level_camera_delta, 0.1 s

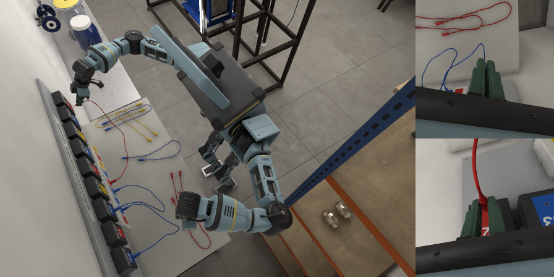R -660 1024 757, -44 86 -25, 51 0 -86, 11. L -81 988 182, -7 100 0, 10 1 -99, 3. Base. Camera 2128, -1 88 47, 100 1 0

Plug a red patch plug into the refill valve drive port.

R493500496500500500489 L500500500500500500504 B500500500
